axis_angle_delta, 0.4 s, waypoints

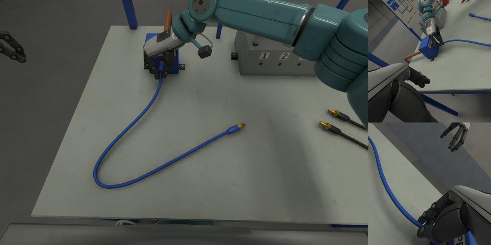R 557 85 54, 3 12 -99, -1 99 12, 4, tips 16 33 126, 25 51 126, 7 53 127. L 448 420 166, 0 0 -100, -65 76 0, 96, tips 15 12 123, 21 -104 125, 4 -107 125. Base. Head 1 59. Camera 164 1 421, 52 1 -86, 2 -100 0

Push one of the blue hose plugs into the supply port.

right position: 1.8 -0.3 0.1; rotation: 0.12 -0.91 -0.39 1.4; gripper: 0.0; thumb: 0.6 4.7 -2.7; index: -0.9 -2.3 -1.1; middle: -0.3 -2.2 -1.4
left position: 0.2 0.0 -0.1; rotation: -0.15 0.99 -0.03 0.2; thumb: 0.0 0.0 0.0; index: 0.0 -0.2 -0.1; middle: 0.0 0.0 0.0
base: 0.0 0.0 0.0
head: -0.1 0.0
